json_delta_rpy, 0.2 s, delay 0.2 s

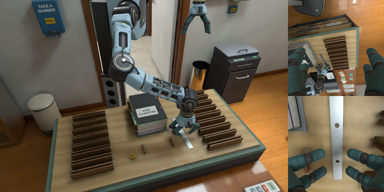R 394 -497 33, 0 0 -100, 90 44 0, 34, tips 19 -24 110, 19 25 109, -19 25 110, -19 -25 110. L 418 -71 372, 5 -23 -97, 97 23 0, 112, tips 19 66 131, 19 -66 131, -19 -66 131, -19 66 131. Base. Camera 312 -1101 768, -14 75 -65, 99 16 -2

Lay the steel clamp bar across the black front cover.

{"right": {"position": {"x": -0.2, "y": 0.4, "z": 0.2}, "grip": 0.31, "middle": {"middle_x": 0.0, "middle_y": 0.1, "middle_z": -1.1}}}
